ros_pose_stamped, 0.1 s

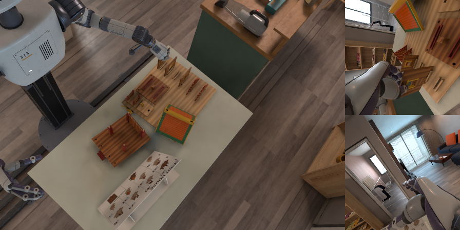R 507 -298 619, 60 74 -30, 80 -58 14, 96, tips 15 -12 123, 21 106 124, 4 106 125, -13 107 122, -28 104 102. L 342 563 185, -2 60 -80, -99 11 10, 0, tips 17 -42 124, 22 -59 124, 5 -56 122, -10 -40 66, -22 -39 60. Base. Camera 838 -230 1581, -15 36 -92, 76 64 13
right_pose: {position: {x: 0.5067, y: -0.2984, z: 0.6190}, orientation: {x: -0.699, y: -0.401, z: -0.551, w: 0.216}}
right_gripper: {position: 0.0960}
right_thumb: {thumb_x: 0.0149, thumb_y: -0.0120, thumb_z: 0.1231}
right_index: {index_x: 0.0211, index_y: 0.1056, index_z: 0.1242}
right_middle: {middle_x: 0.0039, middle_y: 0.1063, middle_z: 0.1253}
right_ring: {ring_x: -0.0126, ring_y: 0.1067, ring_z: 0.1216}
right_little: {little_x: -0.0281, little_y: 0.1044, little_z: 0.1022}
left_pose: {position: {x: 0.3416, y: 0.5626, z: 0.1846}, orientation: {x: -0.622, y: 0.715, z: 0.245, w: 0.202}}
left_gripper: {position: 0.0000}
left_thumb: {thumb_x: 0.0172, thumb_y: -0.0423, thumb_z: 0.1238}
left_index: {index_x: 0.0221, index_y: -0.0591, index_z: 0.1243}
left_middle: {middle_x: 0.0047, middle_y: -0.0555, middle_z: 0.1222}
left_ring: {ring_x: -0.0097, ring_y: -0.0402, ring_z: 0.0660}
left_little: {little_x: -0.0215, little_y: -0.0394, little_z: 0.0599}
base: {forward: 0.0000, left: 0.0000, turn_left: 0.000}

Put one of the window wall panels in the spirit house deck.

right_pose: {position: {x: 0.5073, y: -0.2991, z: 0.6186}, orientation: {x: -0.699, y: -0.401, z: -0.551, w: 0.216}}
left_pose: {position: {x: 0.3627, y: 0.5149, z: 0.2078}, orientation: {x: -0.616, y: 0.721, z: 0.244, w: 0.202}}
left_thumb: {thumb_x: 0.0179, thumb_y: -0.0644, thumb_z: 0.1136}
left_index: {index_x: 0.0212, index_y: -0.0503, index_z: 0.1211}
left_middle: {middle_x: 0.0049, middle_y: -0.0463, middle_z: 0.1172}
left_ring: {ring_x: -0.0098, ring_y: -0.0395, ring_z: 0.0661}
left_little: {little_x: -0.0213, little_y: -0.0396, little_z: 0.0601}
base: {forward: 0.0000, left: 0.0001, turn_left: 0.000}
